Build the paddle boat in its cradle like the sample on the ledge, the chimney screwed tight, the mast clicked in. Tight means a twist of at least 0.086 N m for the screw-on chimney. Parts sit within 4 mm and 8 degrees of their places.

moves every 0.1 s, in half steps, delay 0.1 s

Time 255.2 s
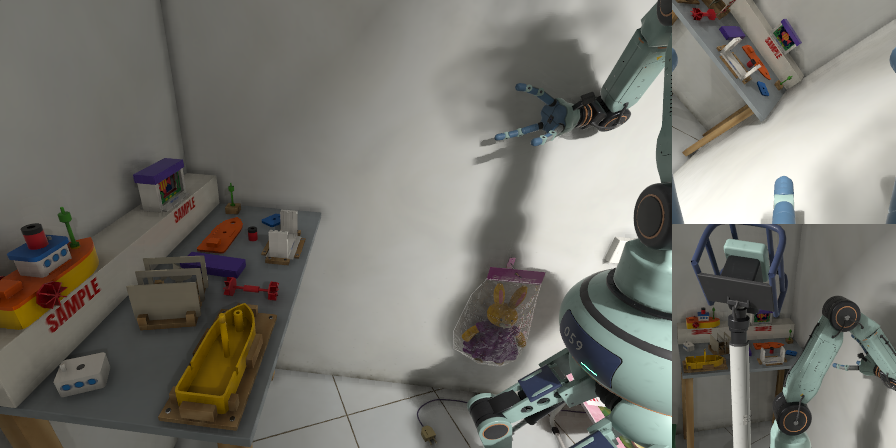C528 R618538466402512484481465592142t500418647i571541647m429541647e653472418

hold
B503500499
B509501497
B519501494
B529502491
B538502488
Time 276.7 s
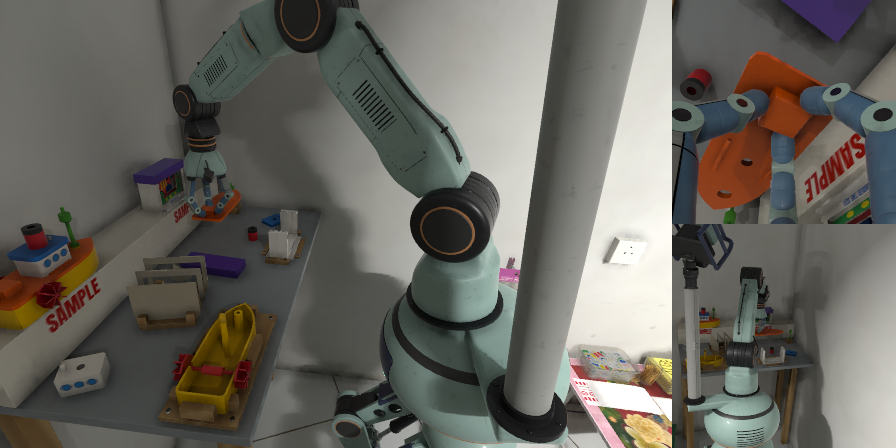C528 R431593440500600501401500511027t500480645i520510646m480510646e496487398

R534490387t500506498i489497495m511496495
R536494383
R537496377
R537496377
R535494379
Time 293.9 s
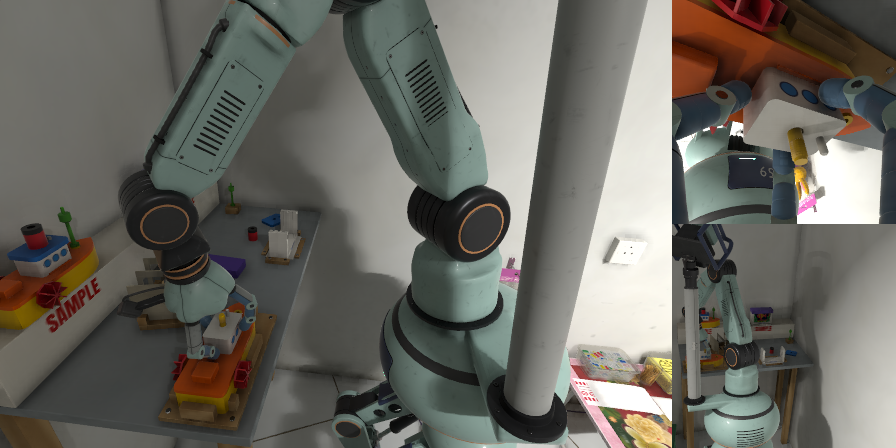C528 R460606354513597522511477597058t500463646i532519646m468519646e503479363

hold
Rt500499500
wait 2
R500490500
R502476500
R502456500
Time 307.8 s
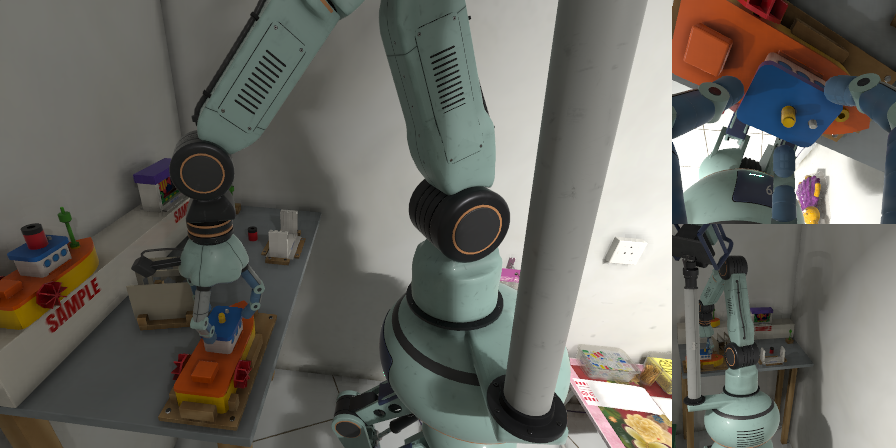C528 R461599355499600500511500599064t500460647i535520646m466520646e517471370

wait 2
R500490500
R500480502502498500500
R500468514508494499500
R495460529514490500500t500506500i495497500m505497500
R492464553526482499500t500501500i498499500m501499500
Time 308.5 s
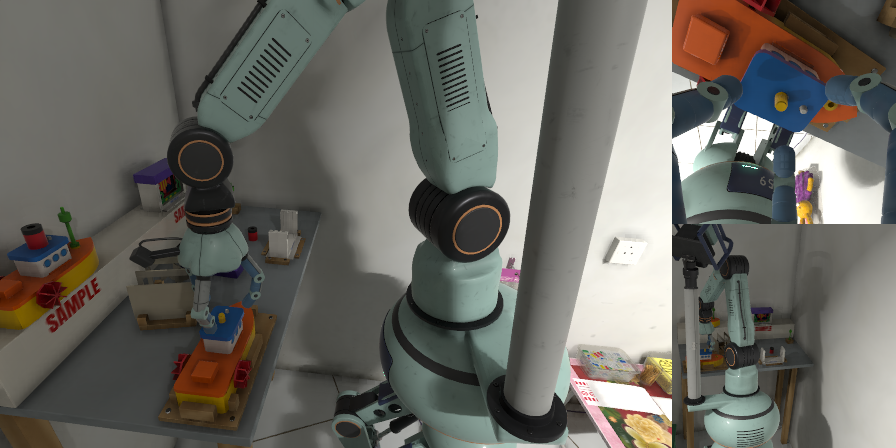C528 R460593359499600506507494600062t500461647i534519647m466520646e521470371

R492474580538472497500t500505499i494496499m506496499
R488486600550464494500t500505500i496498500m504498500
R486494617557458489500i496498500m503498500
R485500621559458485500t500504501i497498501m503498501
R487502621558460481500t500503500i497498500m503498500
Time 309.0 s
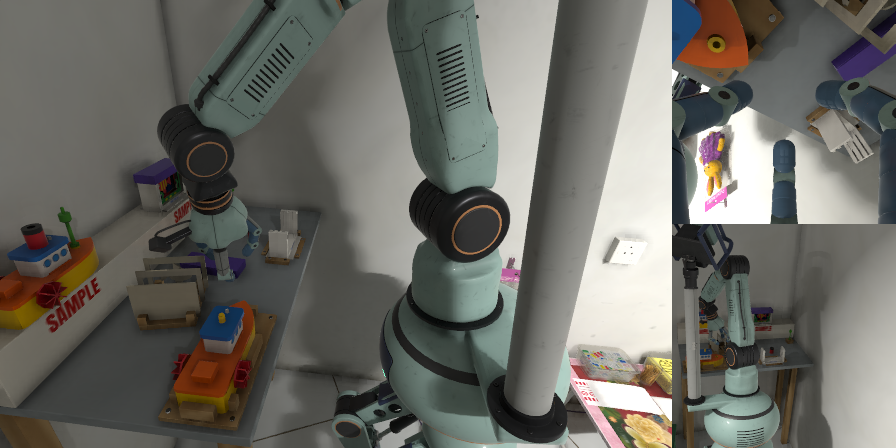C528 R458589387499588547472455585048t500468647i528516647m472516646e518471371

R486502615549458476500t500503499i496498499m504498499
R487502608537456469500t500501500i499499500m502499500
R490504596516452464500t500503499i496498499m503498499
R492508584497448458500t500506498i493496498m507496498
R493508575484444456500t500499500i501500500m500500501
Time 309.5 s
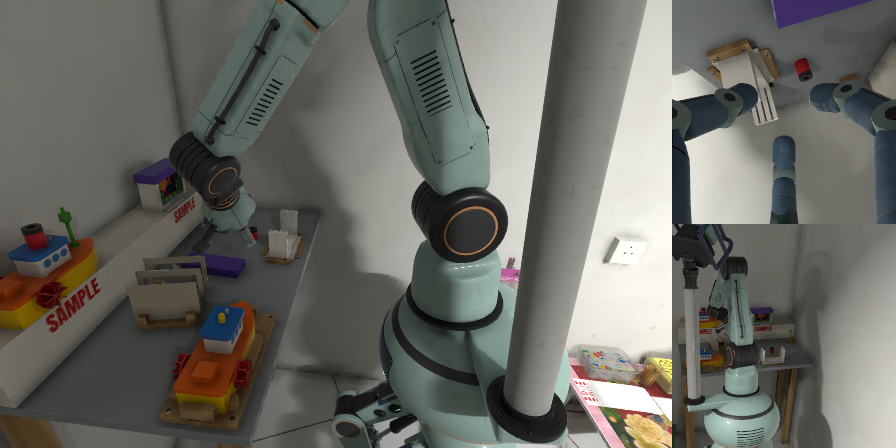C528 R455589413498576565432451555039t500472646i524514646m476514646e511474374

R491508574478442456500t500497501
R490508570475440461500
R490510570473438463500
R492508567474436467500
R492508567474434469500
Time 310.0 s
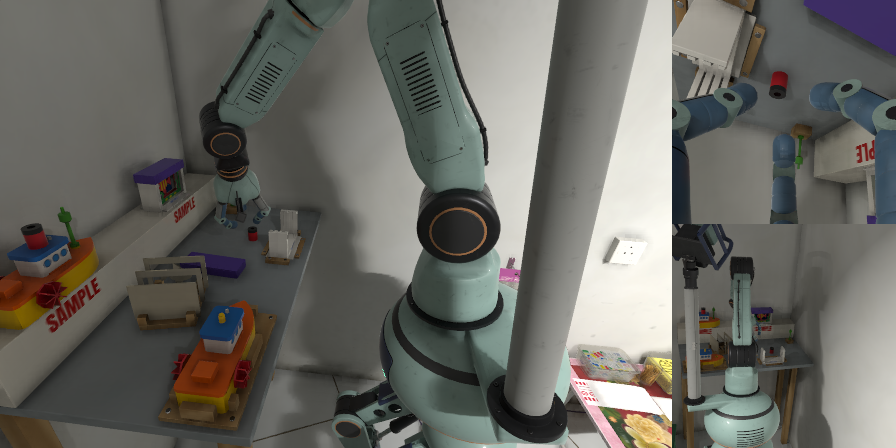C528 R454592432499590544401492513042t500471646i525514646m475514647e512474382

R492508567474434473500
R492510567475432477500
R492510567473430481500
R492510567472428485500
R492514563474432489500
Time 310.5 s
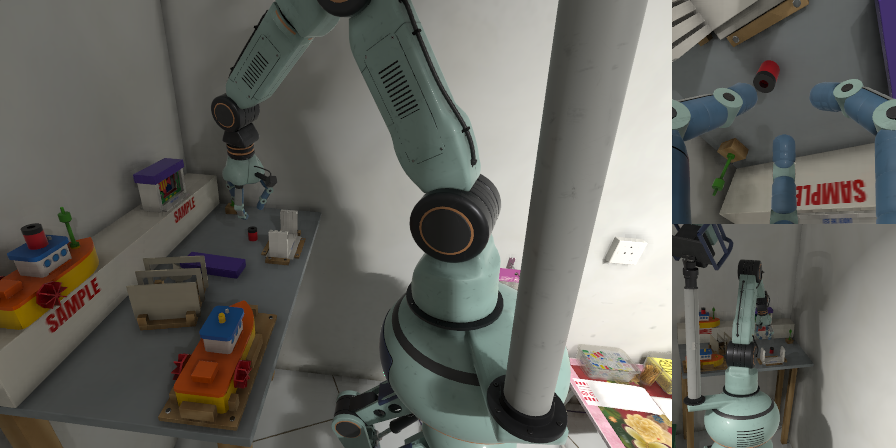C528 R452595449500598518412508453042t500471646i525514646m475514647e507479394

R493520555477440493500
R495530543483454496500
R497540529490468499500
R500546514494484501500
R500544504498494500500
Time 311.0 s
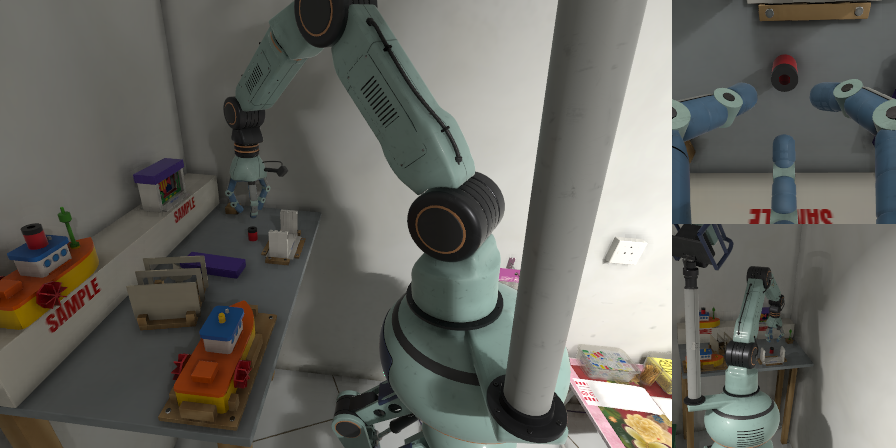C528 R451602460500600501441501420042t500471646i525514646m475514647e500488408

R500532500
R500522498
R500512500
hold
hold
